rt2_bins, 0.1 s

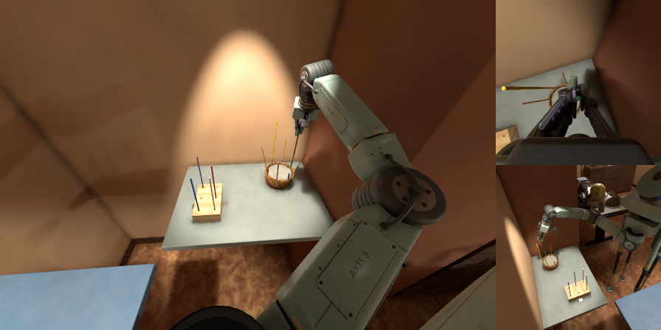R 720 -486 267, 37 -26 -89, -61 -79 -2, 3. Base. Head -24 38. Camera 235 -35 576, 72 -32 -62, -41 -91 0

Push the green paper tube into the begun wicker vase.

0 128 128 125 128 128 128 255 128 128 128 128 128
